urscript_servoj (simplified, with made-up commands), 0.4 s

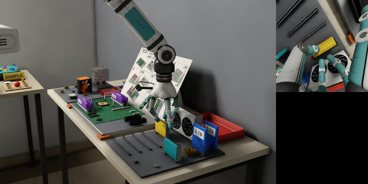R joints 29 72 68 0 41 -20, 622 -311 89, 0 0 -100, 99 -16 0, 28, tips 0 -22 146, 112 -37 129, 13 18 146, -13 18 147, -111 -36 131. Torso joints 862. Base. Camera -169 -1200 555, 58 76 -29, 80 -60 0
servoj([0.5071, 1.2531, 1.1782, 0.0049, 0.7110, -0.3541])
rq_move(209)
set_thumb([0.000, -0.022, 0.146])
set_index([0.112, -0.037, 0.129])
set_middle([0.013, 0.018, 0.146])
set_ring([-0.013, 0.018, 0.147])
set_little([-0.111, -0.036, 0.131])
set_torso([0.862])
set_base([0.000, 0.000, 0.0000])

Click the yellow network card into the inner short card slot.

servoj([0.5041, 1.2521, 1.1808, 0.0049, 0.7090, -0.3512])
set_index([0.112, -0.036, 0.130])
set_middle([0.012, 0.018, 0.146])
set_little([-0.112, -0.037, 0.130])
set_base([0.000, 0.000, 0.0001])
